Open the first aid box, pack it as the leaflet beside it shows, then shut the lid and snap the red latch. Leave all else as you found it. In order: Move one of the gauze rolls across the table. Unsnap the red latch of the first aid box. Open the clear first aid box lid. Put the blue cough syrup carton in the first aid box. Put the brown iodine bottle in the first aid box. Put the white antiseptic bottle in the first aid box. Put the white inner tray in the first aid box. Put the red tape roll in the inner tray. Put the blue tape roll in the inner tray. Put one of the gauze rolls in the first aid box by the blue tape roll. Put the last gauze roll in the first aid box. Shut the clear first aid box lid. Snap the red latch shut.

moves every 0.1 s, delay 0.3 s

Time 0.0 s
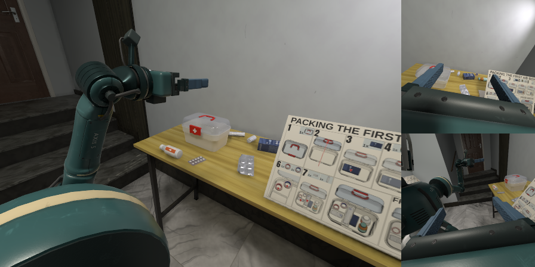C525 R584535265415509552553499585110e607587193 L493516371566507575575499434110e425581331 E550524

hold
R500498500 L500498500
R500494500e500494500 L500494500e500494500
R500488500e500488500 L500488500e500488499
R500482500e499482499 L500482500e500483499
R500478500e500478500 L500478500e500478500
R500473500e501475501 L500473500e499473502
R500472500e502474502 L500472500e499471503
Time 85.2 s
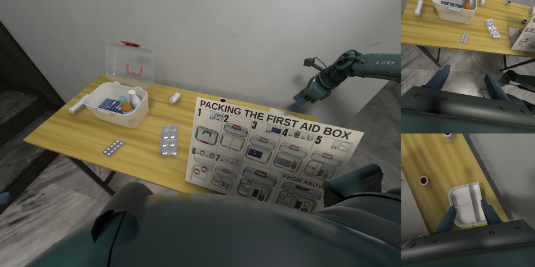C551 R592623383465591524557500582049e613539304 L389592287528577558590500457080e376512190 E481551

hold
hold
hold
hold
hold
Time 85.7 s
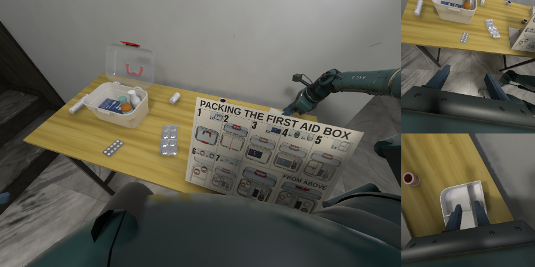C551 R591635385465591524556500583030e608545309 L390593287528577558590500457080e376512191 E481551

hold
R500499500
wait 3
R499511502500501500500
R497521504
R495524505500501500500
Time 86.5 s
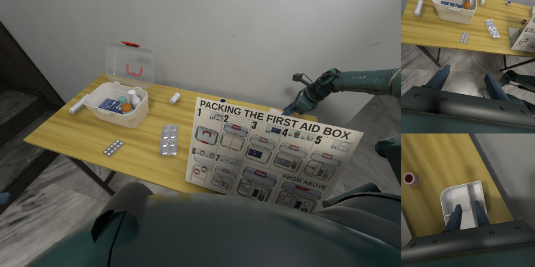C551 R590634385465591524556500583030e608545309 L390593287528577557590500457080e376512191 E481551

R495519505
R495516504
R494514504
hold
R499503501
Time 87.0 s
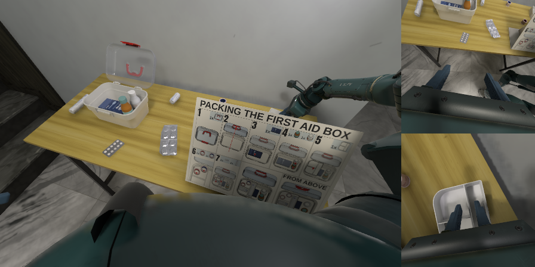C551 R589644388466591524558500582030e602552313 L390593287528577557590500457080e376512191 E481551

hold
R500500500500500500470
hold
hold
hold
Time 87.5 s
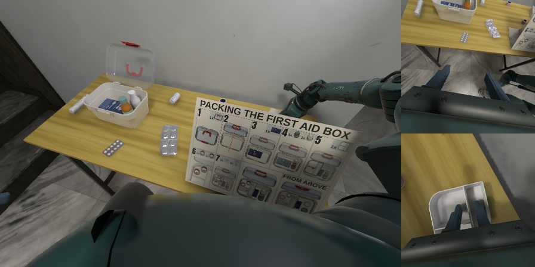C551 R588647388466591525558500582024e600554314 L390593287528577557590500457080e376512191 E481551

hold
hold
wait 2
R500484500
R500467500
R501454501
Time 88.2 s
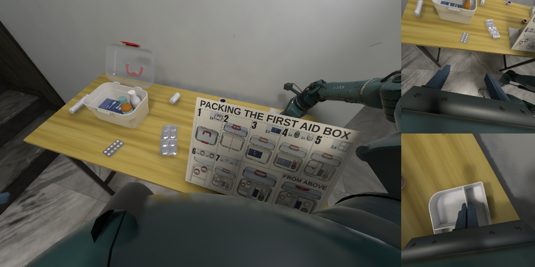C551 R588646388466591524558500582001e600554314 L390593287528577557590500457080e376512191 E481551

R501455500
R501471500
R500490500
hold
hold
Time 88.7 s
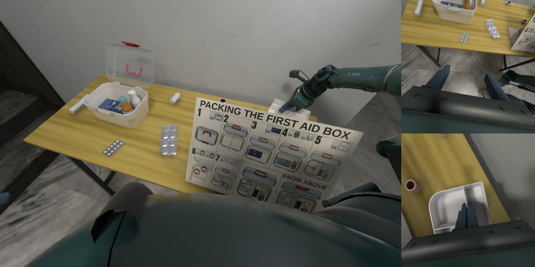C551 R588629388466591525558500582001e608542309 L390593287528577558590500456080e376512191 E481551

hold
R500499500 B501502500
B504506500
B508510500
B512515500
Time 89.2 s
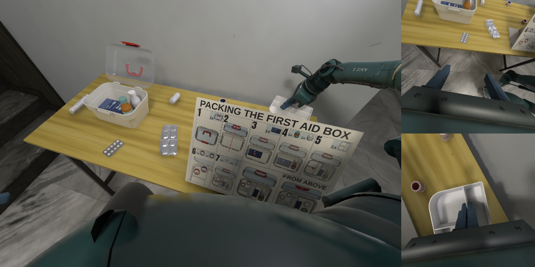C551 R588628388465591524558500582001e608543309 L389592287528577558590500457080e376512191 E481551

B515519500
B518523500
B521526500
B523529500
B525532499
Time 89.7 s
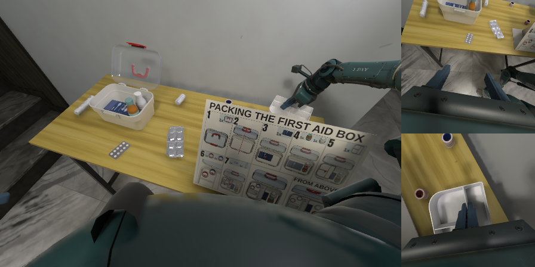C551 R588628388465591524558500582001e608542309 L389592287528577558590500457080e376512191 E481551

B527534499
B528536500
B529538500
B530539500
B531540499
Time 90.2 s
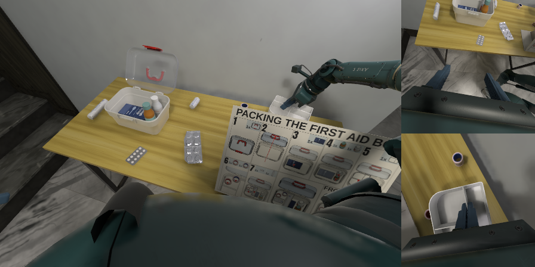C551 R588628388465591524558500582001e608542309 L389593287528577557590500457080e376512191 E481551

B531540499
B531539499
B530538500
B528536500
B527534500
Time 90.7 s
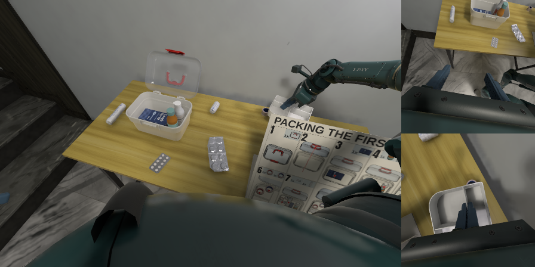C551 R588628388465591524558500582001e608542309 L390593287528577557590500457080e376512191 E481551

B525532500
B523529500
B520526500
B517522500
B514519499
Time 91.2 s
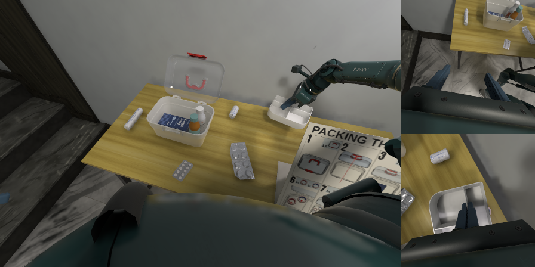C551 R588628388466591524558500582001e610542308 L390593287528577557590500456080e378512190 E481551

B512515499
B509511500
B505506500
hold
hold
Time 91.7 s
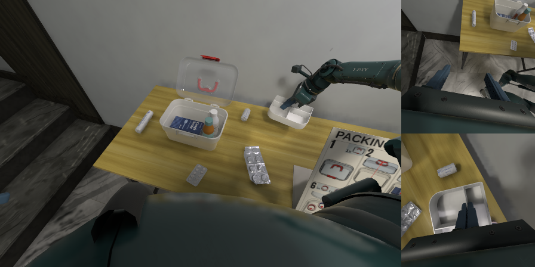C552 R588628388466591524558500582001e609542309 L390593287528577557590500456080e377512190 E481551

hold
hold
hold
R483489493500507500500
R466478486500515500500e517484483
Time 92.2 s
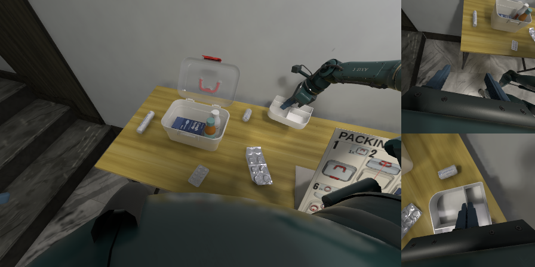C551 R588628388465591524558500582001e608542309 L390593287528577557590500457080e376512190 E481551

R456471483501518500500e518486480
R457471482501518500500e513491484
R457471482501518501500
R458472481500519501500
R458473480500519501500
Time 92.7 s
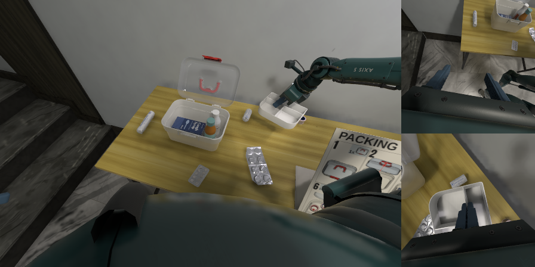C551 R572618382472591532574500567001e614537302 L390593287528577557590500456080e376512191 E481551

R457475481500519500500
R455477484500519500500
R453479487500519501500
R451484491500519501500e470485530
R449489496500519501500e458483536
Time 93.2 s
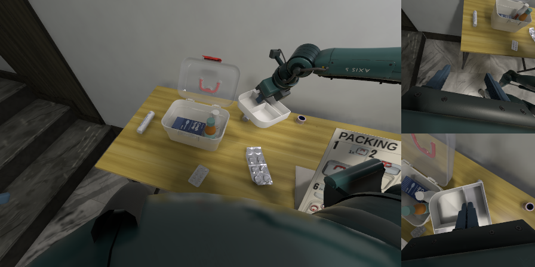C551 R549604372484591539592499539001e612533304 L389593287528577557590500457080e376512191 E481551

R447494502500518501500
R447498506500518501500
R448502509500518501500
R448506510500518501500
R450513511500518500500
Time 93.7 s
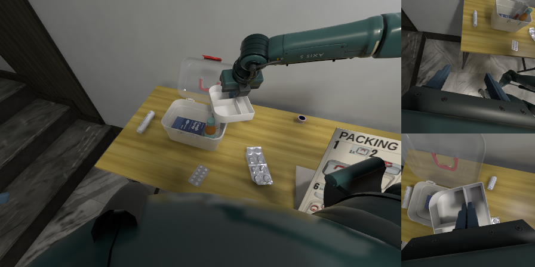C551 R523599371497591542600500506001e591526321 L390592287528577557590500457080e376512190 E481551

R453520512500518500500e436511516
R456527513500518501500e438516510
R462529512500517501500
R477520507501510500500
R492507503501503500500
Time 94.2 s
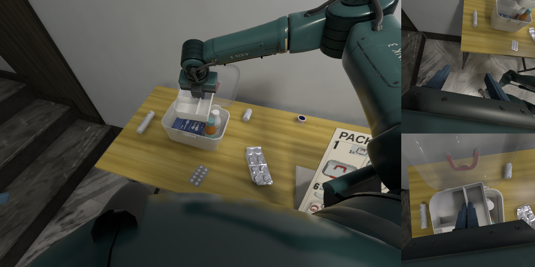C551 R498607377511591540596500473001e558531332 L390593287528577557590500457080e376512191 E481551

hold
hold
hold
hold
R501511500
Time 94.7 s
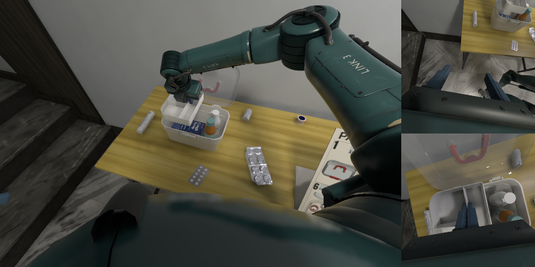C551 R492612379515591540594500465001e548536332 L389593287528577557590500457080e376512191 E481551

R501521500
R500526500
R499522501
R499520500
R498518500
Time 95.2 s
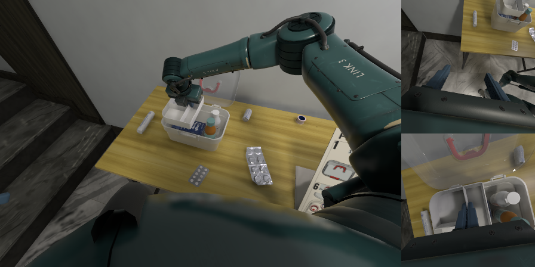C551 R492619379515591540594500465001e547540332 L390593287528577557590500457080e376512190 E481551

R497518500
R497516501
R498511501
hold
hold
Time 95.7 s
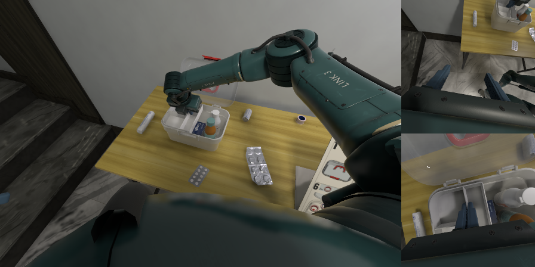C551 R491629379515591540594500465001e544546331 L390593287528577557590500457080e376512191 E481551

hold
R500500500500500500500
hold
hold
hold
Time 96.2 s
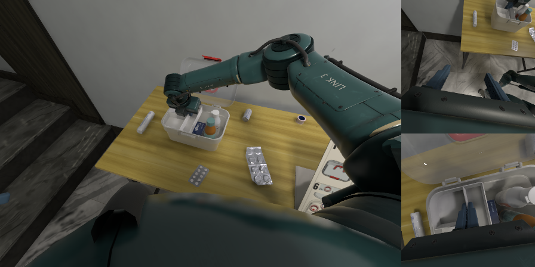C551 R491629380515591539593500464001e544546331 L389593287528577557590500457080e376512191 E481551

R500500501501500500517
hold
hold
hold
R500495499
R500482498
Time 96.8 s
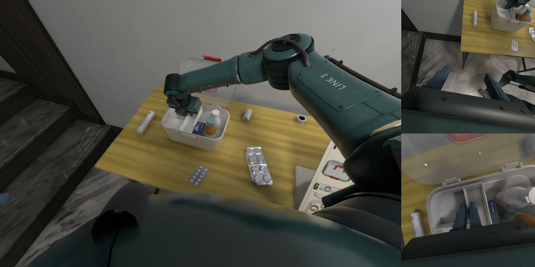C551 R491629380515591539593500464017e544546331 L390593287528577557590500457080e376512191 E481551

R501470497
R503465497
R513467495498500500500
R529473492495499501500
R544482489492498502540
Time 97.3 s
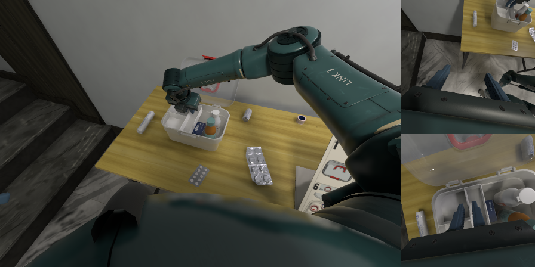C551 R491621379514591539594500465018e547540332 L390593287528577557590500457080e376512191 E481551

R552489488491498502540
R553495487491498502540
R553499486492499501532e549493487
R553503486492499501500
R553505486492498502500
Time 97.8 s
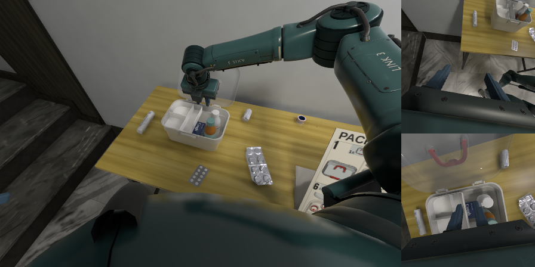C551 R510610374511595530594500467034e572533330 L389593287528577558590500456080e376512191 E481551

R553507487492498502500
R553508487492498501500
R552509486492498501500
R552510485492499502500
R553511486492499502500
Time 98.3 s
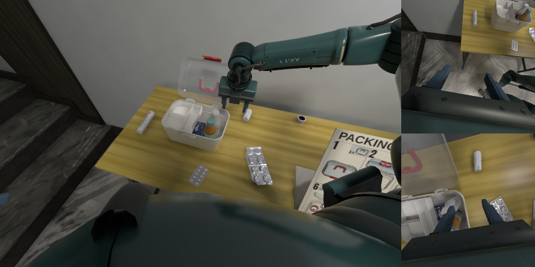C551 R537612366506598517596499470062e596534319 L389593287528577558590500456080e376513191 E481551

R552511486492498501500
R552511486492498501500
R552512486492498502500
R552512486492499502500
R552511486493499501500
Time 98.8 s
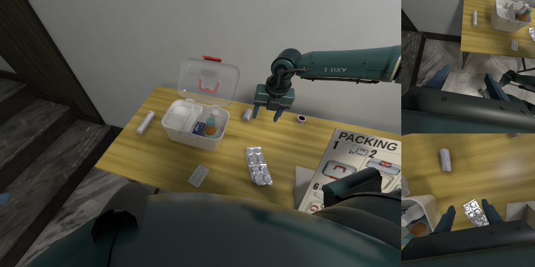C551 R564617359503600504597498474062e612537304 L390593287528577558590500456080e376513191 E481551

R552511486493498501500
R552512486493498502500
R551513486493498502500
R551513486493498501500
R551514485493498501500
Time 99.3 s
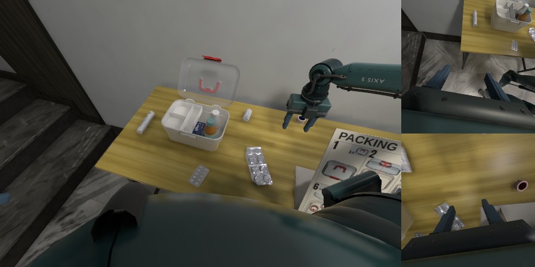C551 R591623351499600491597499477062e620539293 L390593287528577558590500456080e376513191 E481551

R551515485493499501500
R551515485493499501500
R550515485494498501500
R542513488495498501500
R523508494
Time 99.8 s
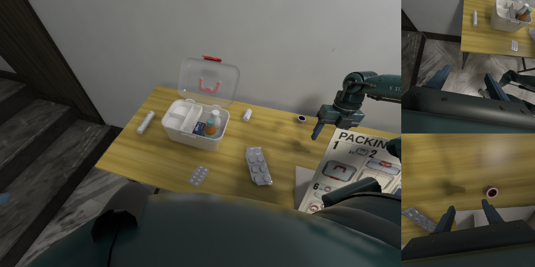C551 R618631343496598478598500480062e621541290 L390593287528577558590500457080e376513191 E481551

R507502498
R500500500
hold
R499505501
R499515500
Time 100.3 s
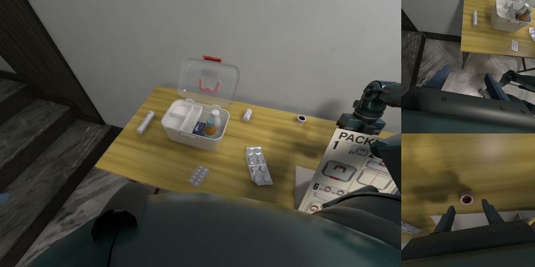C551 R632635339495596473598500482062e620542292 L390593287528577557590500457080e376512191 E481551

R498523500e491505514
R498523499e491506514
R498519499e494508509
R499517496e497510504
R499514497
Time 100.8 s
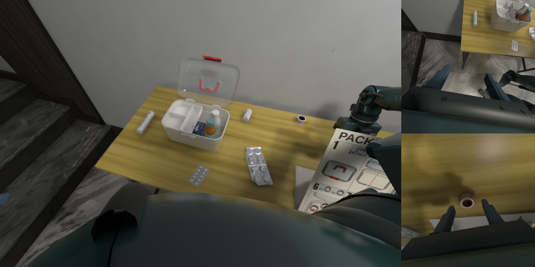C551 R631642339495596473598500482062e617545297 L390593287528577557590500457080e376513191 E481551

hold
R500502499
R500500500500500500465
R500500500
hold
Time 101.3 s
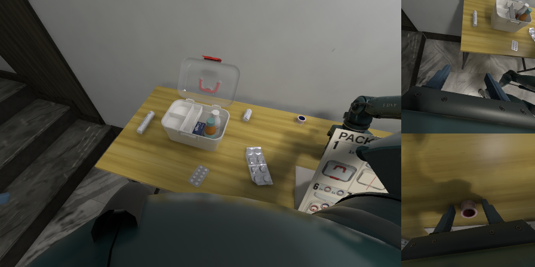C551 R631648338495596473598500482062e616547298 L390593287528577557590500457080e376512191 E481551

hold
hold
hold
hold
hold
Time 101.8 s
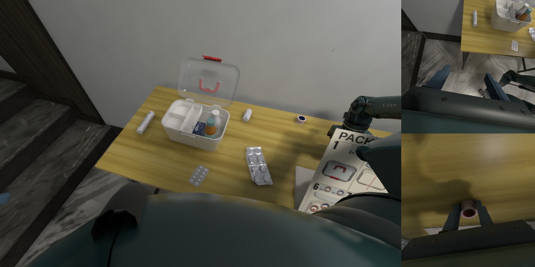C551 R631648338495596473598500482035e616547298 L390593287528577557590500457080e376512191 E481551

R499484500500500500490
R496468501500501500500
R484464506500506500500
R469469511500511500500
R457476516500515500500
R452480518500517500500
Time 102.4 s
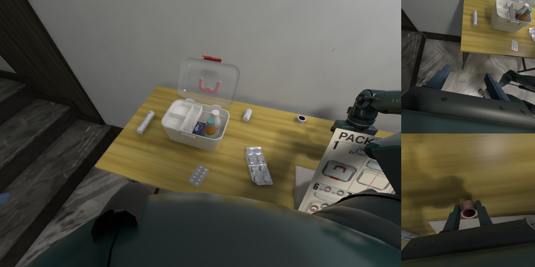C551 R626637340494596474597500476035e620543294 L389593287528577558590500457080e376513191 E481551

R449482518500517500500
R448483518500517501500
R448484518500518501500
R448485518500518500500
R448485518501518500500
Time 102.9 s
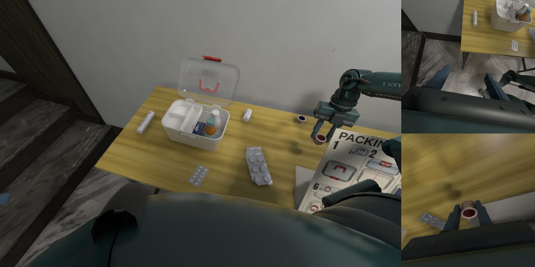C551 R603627348487596476587500451035e619541295 L390593287528577557590500457080e376512191 E481551

R447486518501517501500
R447486518500517501500e486495519
R448487518500517500500e483494521
R447487517501518500500
R447488516501518500500
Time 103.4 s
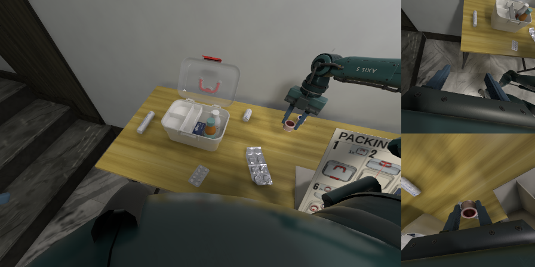C551 R576619358480596481568500427035e613540303 L389593287528577557590500457080e376512191 E481551

R447487516500517501500
R447488516500517501500
R447489516501518500500
R447491515501518500500
R446492515500517501500e469494520
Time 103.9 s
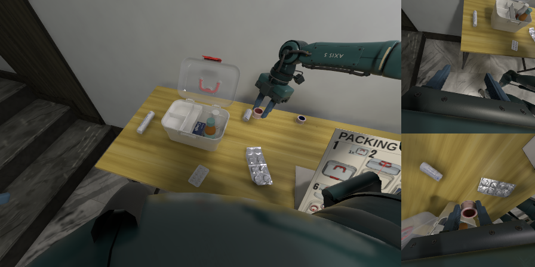C551 R549613366475596488542500409035e603538314 L390593287528577557590500457080e376512191 E481551

R446493515500517501500e465494521
R446495515501518500500e463494519
R446498514501518500500
R446501514501517501500
R446505515501517501500
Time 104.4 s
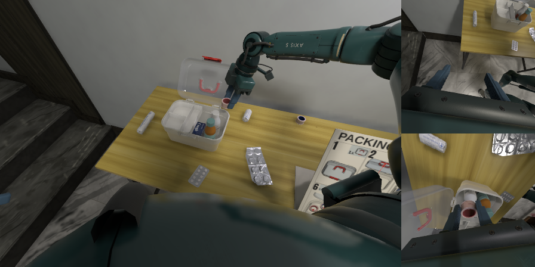C551 R520609374473596497511500401035e585536325 L390593287528577557590500457080e376513191 E481551

R447510514500518500500
R447513514500518500500
R449517513501518500500
R454519512501516501500
R471513507501510501500
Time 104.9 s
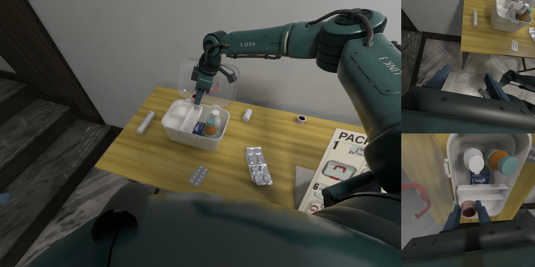C551 R492612382473596505479499402035e560538332 L390593287528577557590500457080e376512191 E481551

R489505503
R500500501501501500500
hold
hold
R499509499
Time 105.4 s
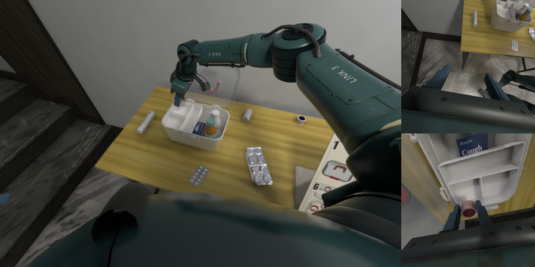C551 R479618385474596510464500407035e546542332 L389593287528577557590500457080e376512191 E481551

R498517497
R498521497
R499520499
R498517499
R495515499
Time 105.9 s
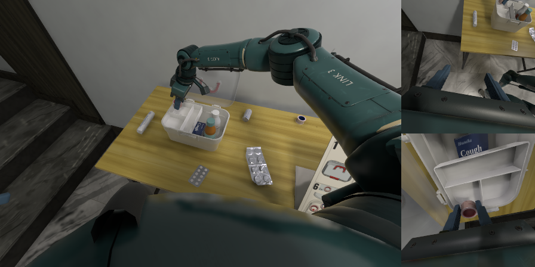C551 R479623384474596510464500407035e545545331 L390593287528577557590500457080e376513191 E481551

R495510500
R497508500
R498504500
hold
hold
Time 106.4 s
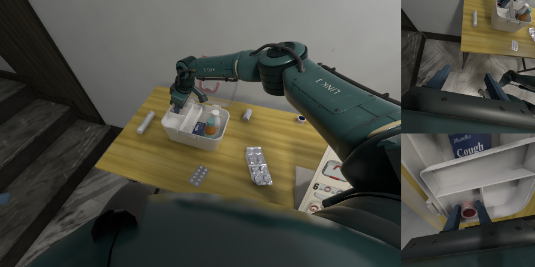C551 R477630384474596510464500407035e542550331 L390593287528577558590500457080e376513191 E481551

R500501500
hold
hold
hold
R500500500
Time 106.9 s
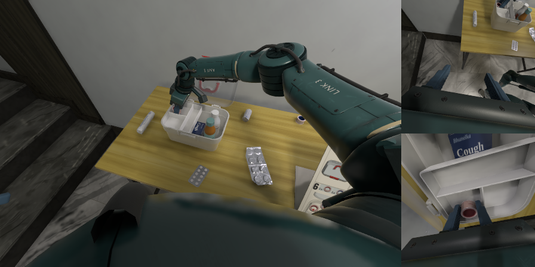C551 R477630384474596510464500407035e542550331 L390593287528577557590500457080e376513191 E481551

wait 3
R500500500500500500510
R500500500500500500504
hold
hold
R500497500
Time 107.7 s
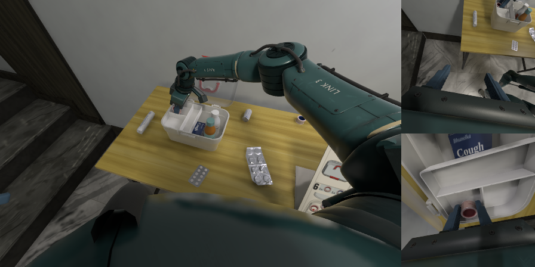C551 R477630384474596510464500407039e542550331 L390593287528577557590500457080e376513191 E481551

R500486500
R502473499
R506466498500499499500
R514467496500498498500
R528473491500494495500
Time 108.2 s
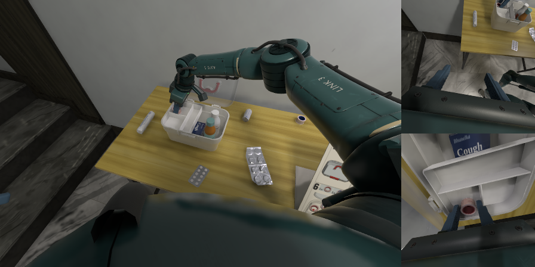C551 R478624384474596510464500407039e544546331 L390593287528577557590500457080e376512191 E481551

R543480487501491493523
R551485485501489492500
R554488484501488491500
R554491484501488491500
R554492485501489491500
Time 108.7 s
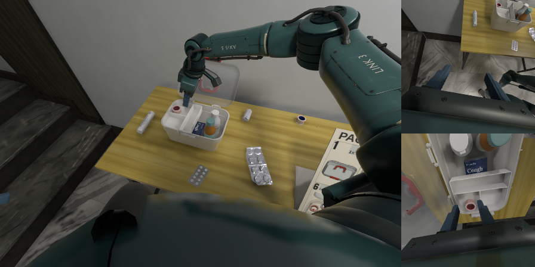C551 R494611379482598509476505403051e561534332 L390593287528577558590500456080e376513191 E481551

R555494487500489491500
R556496489501488490500
R556500491501488490500
R556504494501488491500e530495485
R556508499501489491500e527497485
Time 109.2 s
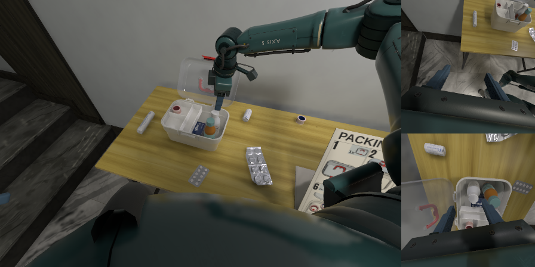C551 R522607371495599509498509400062e582528326 L390593287528577558590500456080e376513191 E481551

R555510502501489491500e527508485
R554513505501489490500e526515485
R554515507501489490500e521513487
R553517509501489491500
R552518511501489492500e516512488
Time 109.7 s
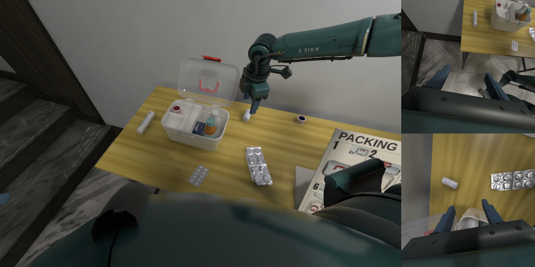C551 R551611371509599512520510403062e598530318 L390593287528577558590500456080e376513191 E481551

R552519512501489491500e514513489
R551519512502489491500
R550520512502489492500
R550521512501489492500
R550520512501489491500e506512493
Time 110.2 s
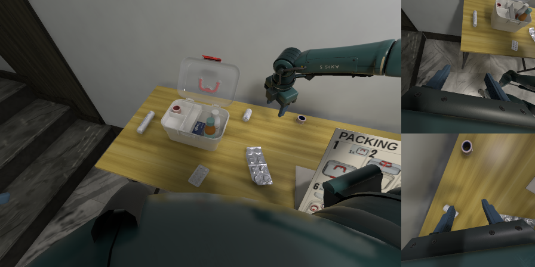C551 R578621376521596517541507409062e605536312 L389593287528577558590500457080e376513191 E481551

R549520512502489491500
R549520511502489491500
R546518510502490492500
R528511506501493495500
R509504502
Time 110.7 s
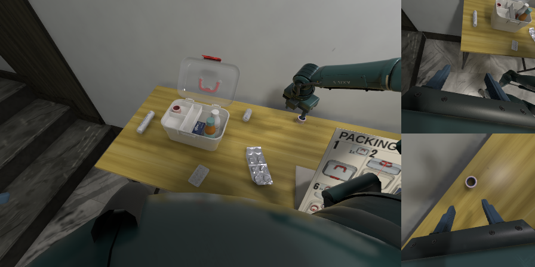C551 R607632383533591526560501420062e608541309 L389592287528577558590500457080e376512191 E481551

hold
hold
R500500500
hold
R502507502
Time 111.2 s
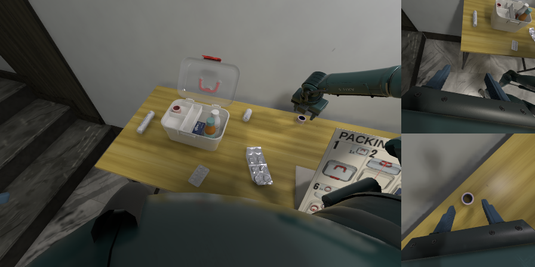C551 R612634384534590528564500423062e608542309 L390593287528577557590500457080e376512190 E481551

R505518505
R506524507
R506524507
R506520506
R506517505
R505511503
